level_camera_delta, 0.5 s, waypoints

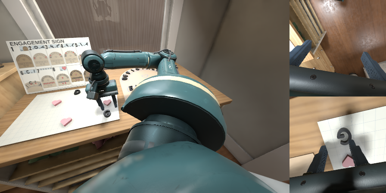R -166 324 316, 2 100 1, -96 2 -29, 48. L -386 60 -143, 0 100 0, -31 0 -95, 110. Base. Head -72 40. Camera 1195, 0 64 76, 100 0 0

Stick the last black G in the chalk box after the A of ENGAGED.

R487507487500500501500 L500500500 B500500500
